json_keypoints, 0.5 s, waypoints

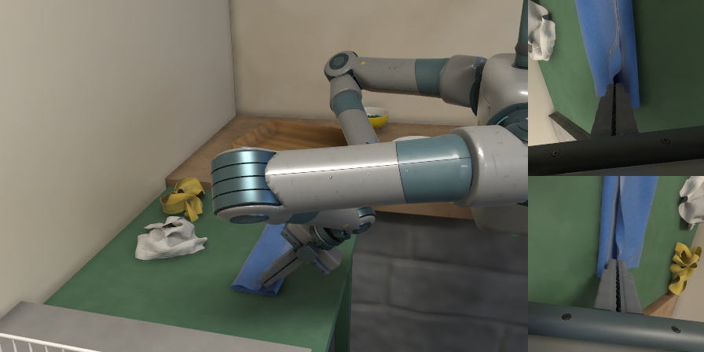R 531 -156 26, 71 -1 -70, 70 0 71, 2. L 537 119 25, 71 0 -71, -71 0 -71, 2. Base. Camera 241 1066 694, 27 -88 -39, -96 -28 -4
{"right": {"points": [445.8, -155.6, 110.2, 523.1, -156.3, 17.8, 538.8, -156.3, 33.6]}, "left": {"points": [452.4, 119.0, 110.0, 529.4, 118.8, 17.3, 545.1, 118.7, 33.0]}, "base": [0.0, 0.0, 0.000]}

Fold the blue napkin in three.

{"right": {"points": [441.3, -154.9, 108.2, 518.0, -155.5, 15.1, 535.1, -155.5, 32.3]}, "left": {"points": [448.6, 117.9, 108.0, 525.1, 117.7, 14.8, 541.7, 117.6, 31.5]}, "base": [0.1, -0.2, 0.000]}
